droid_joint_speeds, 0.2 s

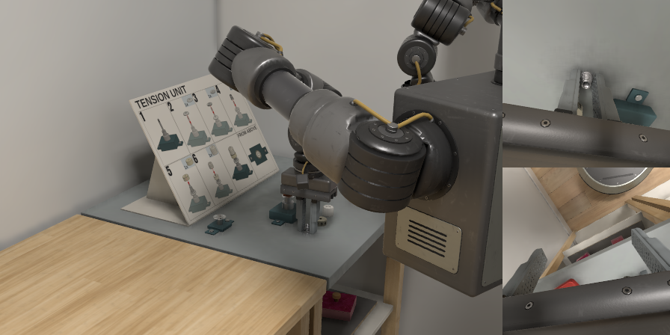R joints 125 16 -93 139 -69 35 -148, 306 -124 191, -10 -10 -99, -10 99 -9, 110. L joints 105 -2 -118 94 -61 13 121, 492 12 14, 0 0 -100, 90 44 0, 17. Torso joints 685. Camera -559 951 637, 76 -57 -33, -60 -80 1

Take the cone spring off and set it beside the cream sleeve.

[0.00, 0.00, 0.00, 0.00, 0.00, 0.00, 0.00, 0.00, 0.00, 0.00, 0.00, 0.01, 0.00, 0.00, 0.01, 0.69, 0.000]
